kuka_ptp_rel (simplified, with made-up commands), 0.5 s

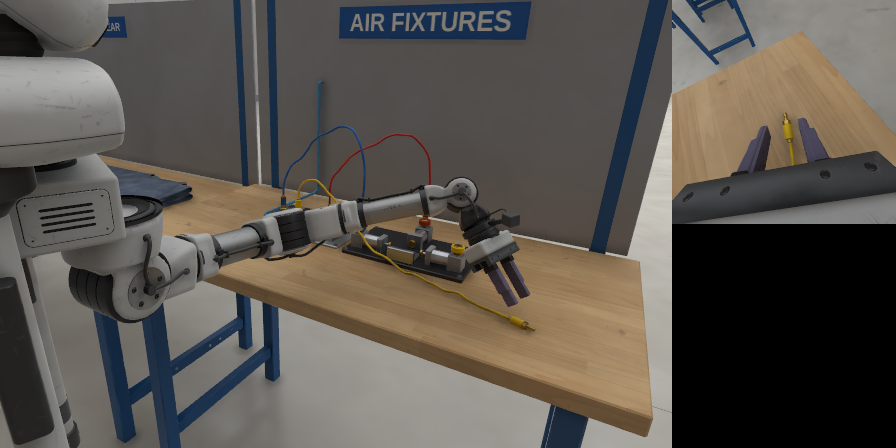R joints -26 82 70 68 -103 -74 -138, 891 -216 62, 10 -66 -74, -99 -15 1, 40. Torso joints 559. Camera 156 -655 490, 54 77 -35, 83 -56 2

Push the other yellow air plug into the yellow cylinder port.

PTP_REL {A1 0.61, A2 -1.92, A3 0.62, A4 -0.16, A5 1.27, A6 1.24, A7 0.74}
GRIP(26.6)
